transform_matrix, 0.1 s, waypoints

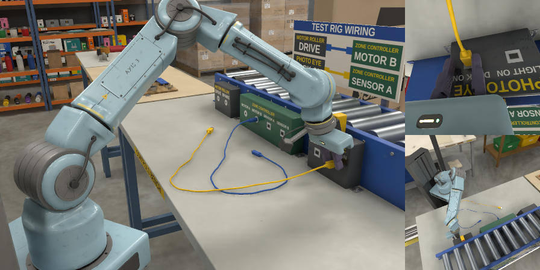R 508 -414 67, 25 -21 -95, 62 79 -1, 30. Base. Camera -348 -551 448, 81 46 -35, 48 -88 -4
matrix: -0.744 0.619 0.252 0.508 0.583 0.785 -0.208 -0.414 -0.327 -0.008 -0.945 0.067; gripper: 0.030
base: 0.000 0.000 0.000

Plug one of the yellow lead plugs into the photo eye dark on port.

matrix: -0.735 0.632 0.246 0.506 0.594 0.775 -0.215 -0.409 -0.326 -0.012 -0.945 0.078
